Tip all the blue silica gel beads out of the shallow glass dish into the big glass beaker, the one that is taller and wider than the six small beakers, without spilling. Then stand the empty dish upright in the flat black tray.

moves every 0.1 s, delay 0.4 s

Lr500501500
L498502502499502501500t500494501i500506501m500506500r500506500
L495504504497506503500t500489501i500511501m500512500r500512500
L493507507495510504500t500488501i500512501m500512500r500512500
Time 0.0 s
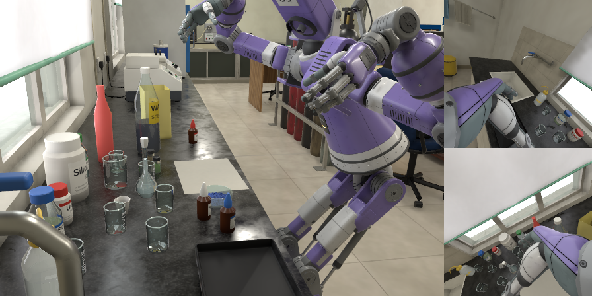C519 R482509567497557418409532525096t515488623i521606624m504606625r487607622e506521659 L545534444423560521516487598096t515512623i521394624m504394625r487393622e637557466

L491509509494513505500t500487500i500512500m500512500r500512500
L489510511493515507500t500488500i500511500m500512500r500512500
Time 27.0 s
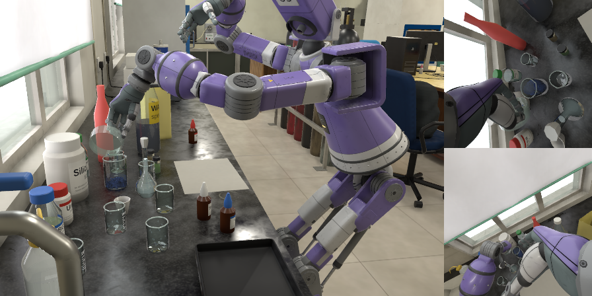C519 R482509567497557418409532525096t515488623i521606624m504606625r487607622e506521659 L432580516491580440572464441000t518458623i520446626m503451623r488451622e515547495

hold
hold
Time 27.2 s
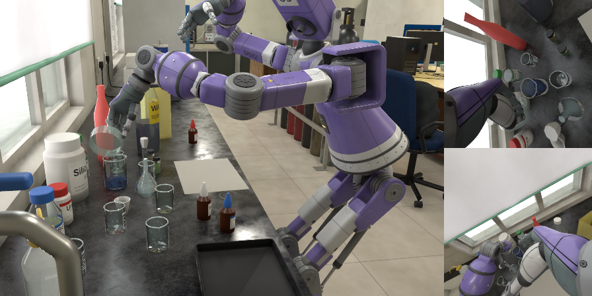C519 R482509567497557418409532525096t515488623i521606624m504606625r487607622e506521659 L432580516491580440572464441000t518458623i520446626m506451624r488451621e515547495

hold
hold
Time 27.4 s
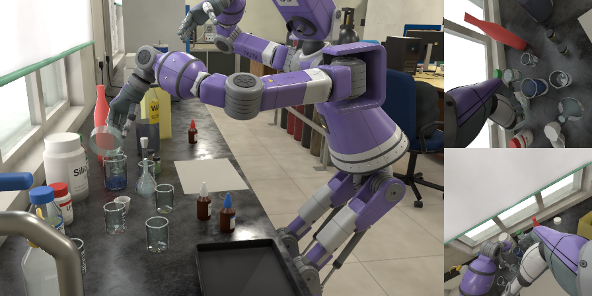C519 R482509567497557418409532525096t515488623i521606624m504606625r487607622e506521659 L432580516491580440572464441000t518458623i520446626m505451623r488451622e515547495

L501503510493502501500e498498505
L502507519486504502500e496498511
L501508520483505502500
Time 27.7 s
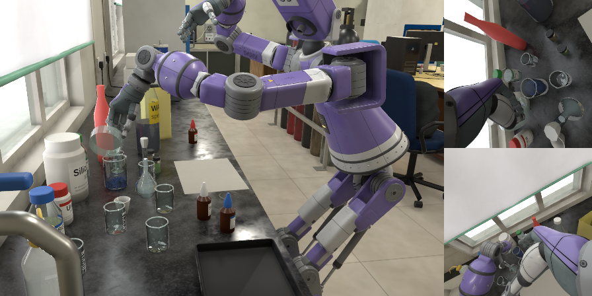C519 R482509567497557418409532525096t515488623i521606624m504606625r487607622e506521659 L432580516491580440572464441000t518458623i520446626m505451623r488451622e515547494

L500507515482504501500
L500506511481503501500
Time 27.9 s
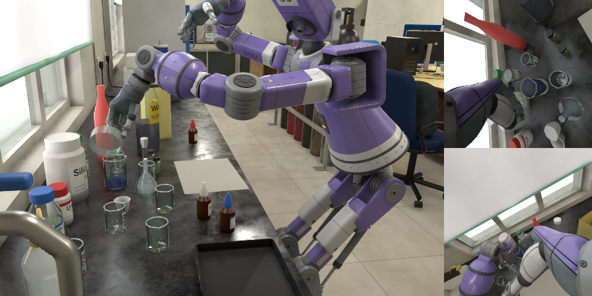C519 R482509567497557418409532525096t515488623i521606624m504606625r487607622e506521659 L432580517490578438572463442000t518458623i520446626m505451623r488451622e514547495

L500506510481502501500i498527485m500507496r501508496
L501505509481502501500
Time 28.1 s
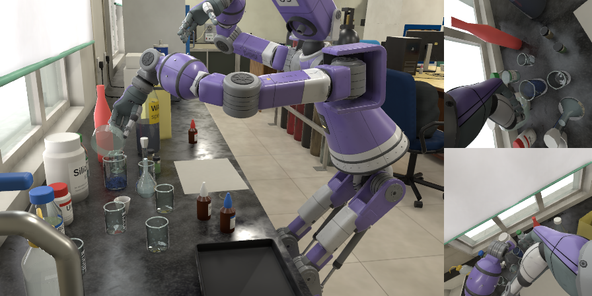C519 R482509567497557418409532525096t515488623i521606624m504606625r487607622e506521659 L432582521486569429571456444000t518458623i520446626m505451623r488451622e513547499

L501503508483501502500
L500502507486501502500i498526486r502509496
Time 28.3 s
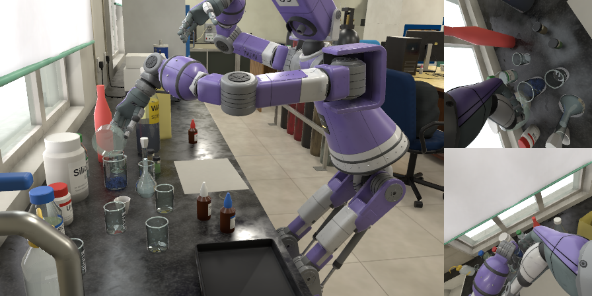C519 R482509567497557418409532525096t515488623i521606624m504606625r487607622e506521659 L432583523484558420570449449000t518458623i520446626m505451623r488451622e512547503

L500502506487501501500
L501502504488501501500r503508496
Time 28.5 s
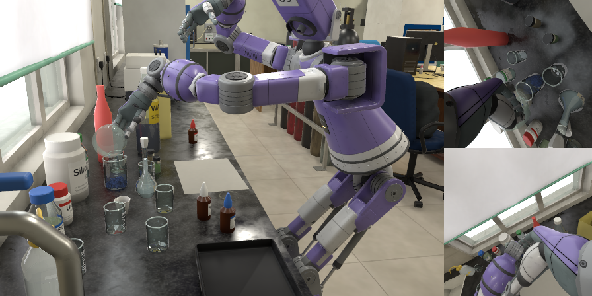C519 R482509567497557418409532525096t515488623i521606624m504606625r487607622e506521659 L432584525483546413569443456000t518459623i521446626m505451623r487451622e511547508

L501503504490501502500r503505497
L501503504491500502500
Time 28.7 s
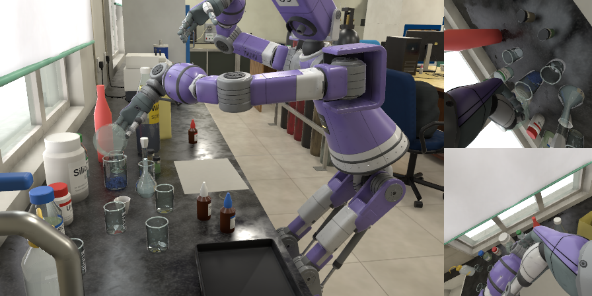C519 R482509567497557418409532525096t515488623i521606624m504606625r487607622e506521659 L432584525482538409570440461000t518459623i521446626m505451623r487451622e510547509

L501503504491500502500r501508495
L500503504490501502500
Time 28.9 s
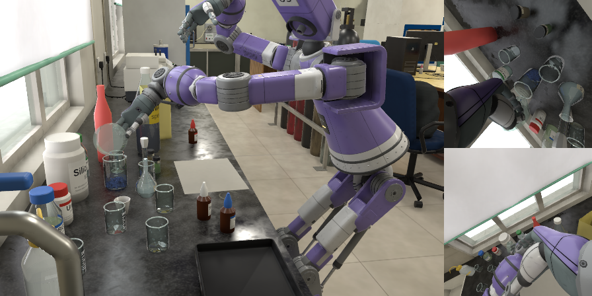C519 R482509567497557418409532525096t515488623i521606624m504606625r487607622e506521659 L432584527481529406570437466000t518459623i520446626m505451623r486452622e510548513

L501503504490501502500
L501503503491501501500
